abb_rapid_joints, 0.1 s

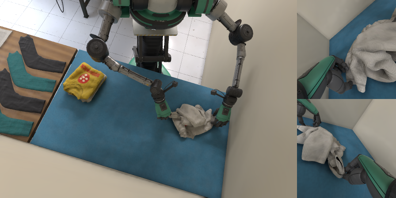R joints 79 26 -90 88 49 -53 53, 562 19 57, -3 8 -100, 93 36 0, 0, tips 14 43 125, 24 52 126, 5 48 123, -13 47 122, -28 49 109. L joints 59 57 -66 78 72 -40 1, 599 333 15, 1 0 -100, -95 30 -1, 34, tips 15 -22 124, 21 -71 125, 4 -72 125, -12 -72 121, -28 -74 109. Torso joints 265. Base. Camera 826 -183 1031, -34 11 -93, 7 99 9
T_ROB_R: MoveAbsJ [78.7,26.0,-90.0,87.6,48.9,-53.0,53.3], vmax, fine, tool0;
T_ROB_R: g_MoveTo 0.0;
T_ROB_R: Set_thumb [14.0,42.6,124.5];
T_ROB_R: Set_index [23.5,52.4,126.3];
T_ROB_R: Set_middle [4.5,47.6,123.5];
T_ROB_R: Set_ring [-12.7,47.3,121.9];
T_ROB_R: Set_little [-27.6,48.7,109.2];
T_ROB_L: MoveAbsJ [58.7,57.4,-66.2,78.1,71.9,-40.4,1.5], vmax, fine, tool0;
T_ROB_L: g_MoveTo 34.2;
T_ROB_L: Set_thumb [14.6,-22.0,124.2];
T_ROB_L: Set_index [20.9,-70.8,125.1];
T_ROB_L: Set_middle [4.2,-71.7,124.8];
T_ROB_L: Set_ring [-12.3,-72.1,121.5];
T_ROB_L: Set_little [-27.7,-74.1,109.0];
Set_torso [265.3];
Set_base [0.0,0.0,0.0];

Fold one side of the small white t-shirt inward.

T_ROB_R: MoveAbsJ [78.7,25.9,-90.0,87.5,49.0,-53.0,53.3], vmax, fine, tool0;
T_ROB_R: g_MoveTo 0.2;
T_ROB_R: Set_thumb [18.4,71.9,110.4];
T_ROB_R: Set_index [18.8,32.9,117.8];
T_ROB_R: Set_middle [4.8,43.2,121.2];
T_ROB_R: Set_ring [-12.7,47.2,121.9];
T_ROB_R: Set_little [-27.4,49.3,109.2];
T_ROB_L: MoveAbsJ [58.6,57.3,-66.4,77.9,71.8,-40.4,1.4], vmax, fine, tool0;
T_ROB_L: g_MoveTo 32.3;
T_ROB_L: Set_thumb [15.6,-24.7,124.2];
T_ROB_L: Set_index [20.9,-69.9,125.0];
T_ROB_L: Set_middle [4.2,-69.8,124.8];
T_ROB_L: Set_ring [-12.3,-69.6,121.5];
T_ROB_L: Set_little [-27.7,-71.5,109.0];
